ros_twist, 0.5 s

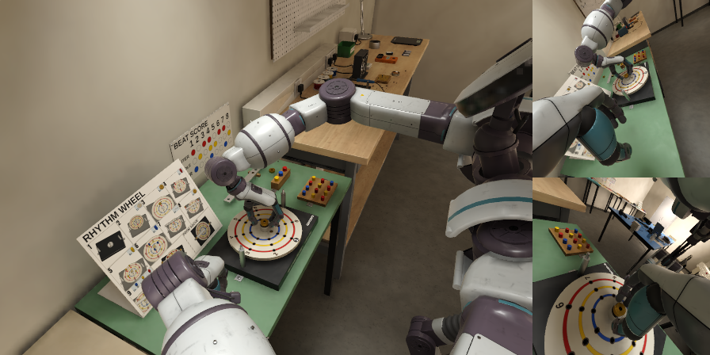R 681 0 101, -1 1 -100, -90 -43 1, 36, tips 21 30 154, 34 86 155, 9 86 155. L 597 388 215, 1 0 -100, -42 91 0, 42, tips 22 -27 153, 34 -89 154, 9 -89 154. Base. Camera 246 748 923, 39 -70 -60, -89 -46 -4

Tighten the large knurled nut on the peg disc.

right_twist: {linear: {x: 0.000, y: -0.001, z: -0.001}, angular: {x: 0.00, y: 0.00, z: 0.01}}
right_gripper: {position: 0.035}
right_thumb: {thumb_x: 0.000, thumb_y: 0.003, thumb_z: 0.000}
right_index: {index_x: 0.000, index_y: -0.002, index_z: -0.002}
right_middle: {middle_x: 0.000, middle_y: -0.002, middle_z: 0.000}
left_twist: {linear: {x: 0.000, y: 0.000, z: 0.000}, angular: {x: 0.00, y: 0.00, z: 0.00}}
left_gripper: {position: 0.042}
left_thumb: {thumb_x: 0.000, thumb_y: 0.000, thumb_z: 0.000}
left_index: {index_x: 0.000, index_y: 0.000, index_z: 0.000}
left_middle: {middle_x: 0.000, middle_y: 0.000, middle_z: 0.000}
cmd_vel: {linear: {x: 0.000, y: 0.000}, angular: {z: 0.000}}
